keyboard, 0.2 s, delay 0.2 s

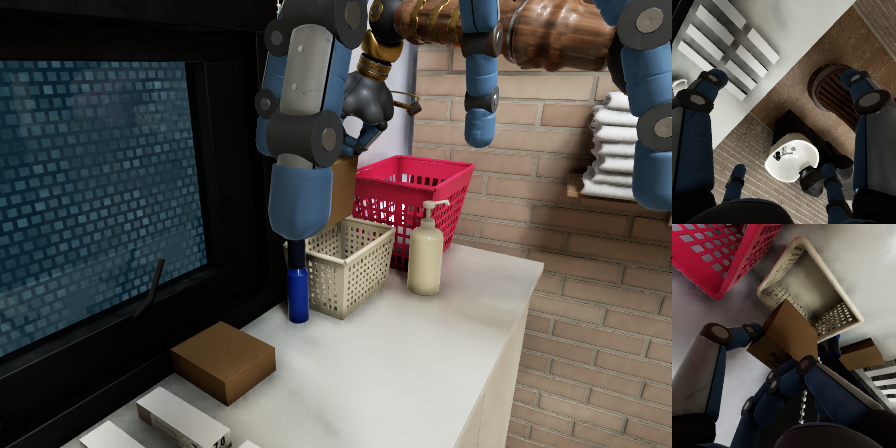R 4 182 876, -33 92 22, -55 1 -84, 100, tips 0 -56 184, -26 0 110, 0 64 184, 14 0 140. L 48 43 243, 0 100 0, 55 0 83, 195, tips 0 110 179, 110 0 179, 0 -110 179, -110 0 179. Camera 1561, 0 34 94, 100 0 0

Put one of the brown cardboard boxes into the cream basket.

R> a1 x14 L> s1
